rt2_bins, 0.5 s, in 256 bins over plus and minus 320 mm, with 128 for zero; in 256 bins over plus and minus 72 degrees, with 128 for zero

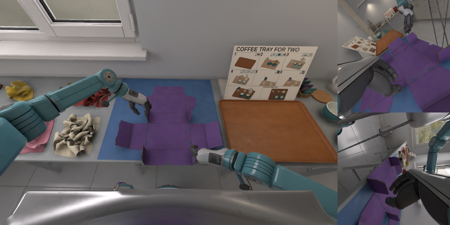R 299 -133 871, 59 4 -81, 3 100 7, 20, tips 15 29 124, 21 64 125, 4 64 125. L 482 131 878, -10 -4 -99, -5 100 -3, 20, tips 15 -29 125, 22 -64 125, 4 -64 125. Base. Head 0 56. Camera 115 0 1427, 56 0 -83, 0 -100 0

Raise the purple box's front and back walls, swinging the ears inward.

0 119 135 127 122 115 130 204 128 128 128 128 128 128 128 128 128 135 120 128 130 130 124 202 128 128 128 128 128 128 128 128 128 128 128 128 128 128
